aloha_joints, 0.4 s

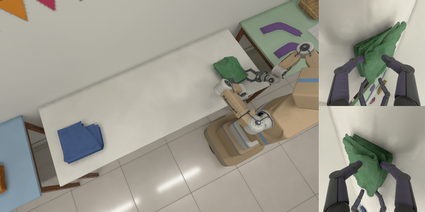R joints 88 20 -127 122 -35 -68 -18, 417 -116 68, 71 23 -67, -68 -2 -73, 43, tips 0 -32 146, 0 28 146. L joints 89 7 -128 115 -33 -66 -10, 413 39 68, 70 -33 -64, 68 2 73, 40, tips 0 32 146, 0 -25 145. Torso joints 495. Base. Camera 36 865 1512, 30 -13 -94, -44 -90 -2
[1.549, 0.125, -2.232, 2.009, -0.574, -1.149, -0.179, 0.32, 0.000, 0.032, 0.146, 0.000, -0.025, 0.145, 1.538, 0.351, -2.215, 2.124, -0.610, -1.178, -0.318, 0.34, 0.000, -0.032, 0.146, 0.000, 0.028, 0.146, 0.495, 0.000, 0.000, 0.000]

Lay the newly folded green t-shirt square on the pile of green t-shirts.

[1.548, 0.124, -2.237, 2.006, -0.569, -1.146, -0.182, 0.40, 0.000, 0.031, 0.146, 0.000, -0.037, 0.147, 1.538, 0.351, -2.216, 2.122, -0.608, -1.177, -0.319, 0.36, 0.000, -0.031, 0.146, 0.000, 0.033, 0.147, 0.495, 0.000, 0.000, 0.000]
